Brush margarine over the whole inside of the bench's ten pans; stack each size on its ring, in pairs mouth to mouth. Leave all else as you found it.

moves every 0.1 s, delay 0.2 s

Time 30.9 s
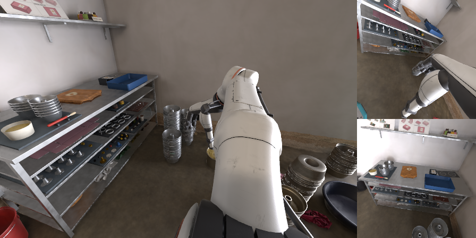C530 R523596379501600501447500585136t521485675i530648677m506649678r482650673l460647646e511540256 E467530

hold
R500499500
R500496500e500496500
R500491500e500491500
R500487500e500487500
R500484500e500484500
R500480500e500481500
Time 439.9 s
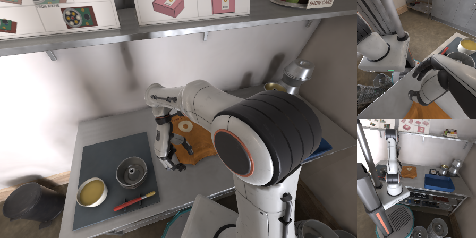C550 R506650316566574489446537424047t521533676i534601678m509600678r486557594l470555585e526542276 E526550

R452507449486478500500
R451512455484477500500
R450518461483476500500
R448526469483476500500
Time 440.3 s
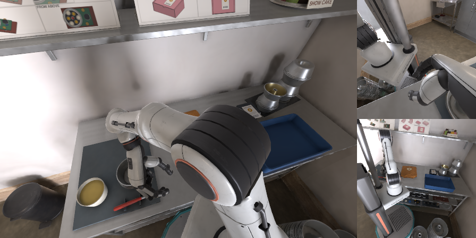C550 R486652294569572498475522406047t521532676i534601678m509600678r486557594l470555585e512546272 E526550

R450531476484477501500
R456536482485478501500
R464536487487481501500
R475530492491486501500
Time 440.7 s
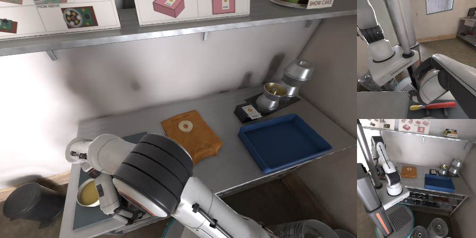C550 R464662281568573505511497401047t521533676i534601678m509600678r486557594l470555585e489562271 E526550

R484521496494490501500
R492512498
hold
hold
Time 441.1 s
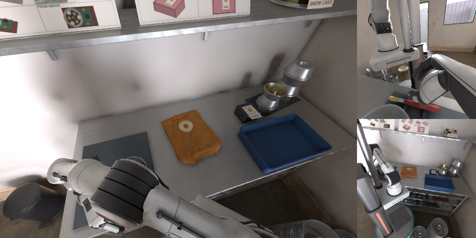C550 R451675277566575509533483407047t521533676i534601678m509600678r486557594l470555585e476579269 E526550

hold
hold
hold
R502500502
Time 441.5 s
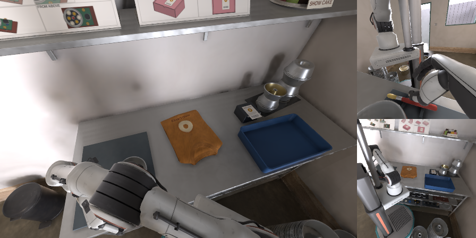C550 R450676276565575510534483407047t521533676i534601678m509600678r486557594l470555585e475580268 E526550

hold
hold
hold
R499504507500499500500t500503500i500497500m500496500
R496510514500498500500t500509500i500491500m500495500
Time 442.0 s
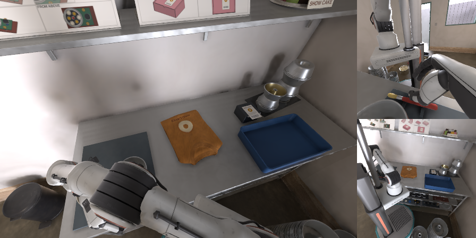C550 R451676277565575509534483407047t521533676i534601678m509600678r486557594l470555585e475580269 E526550

R495514516t500504500i500496500m500495500
R495515514500499501500t500503500i500495500m500495500
R497515511500499501500t500503500i500497500m500495500
R499514507m500497500
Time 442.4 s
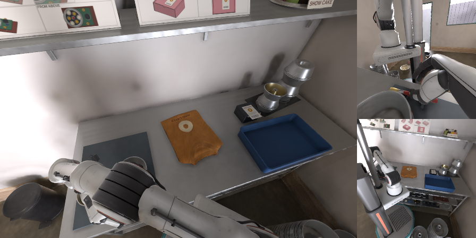C550 R449679281565575510535482408036t521538676i534595678m509596678r486557594l470555585e473586271 E526550

R500513504t500501500i500499500
R500511502t501507498i499496499m500496499r500500498l500500498
R500507501t500501500i500499500m500499500r500499500l500500499
Rt500505499i500498499m500498499r500500498l500500498
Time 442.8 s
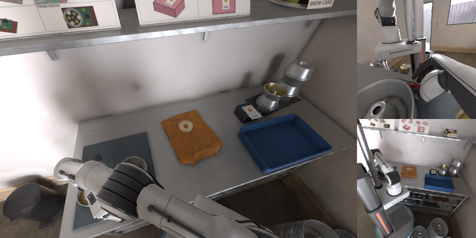C550 R448686285565575511536482408029t521541676i534592678m509591678r486557594l470555585e471592273 E526550

Rt499497501i501502500m500502500r500500501l501500501
Ri500501501m500502501r500500502
Rm500502501r500500502
hold
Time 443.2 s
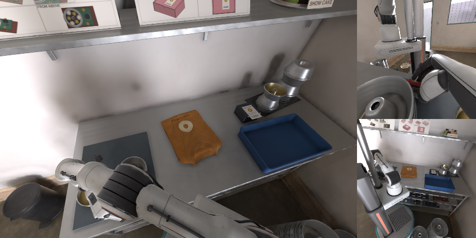C550 R447688285565576511536482408023t522545676i534590677m509589677r486557592l470555583e471594273 E526550

Rt500501501i500496500m500497500
Rt500503501i500494500m500495500
Ri500494500m500495500
Rt500505500i500494500m500495500
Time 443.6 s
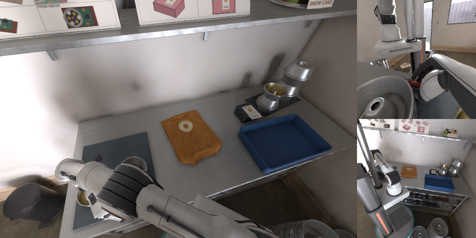C550 R447688285564576511536483408025t522544676i533590678m509591678r486557594l470555585e471594273 E526550

Rt499506500i500493500m500495500
Rt499505500i500493500m500495500
Rt500500499i500498499m500494499
Rm500493499
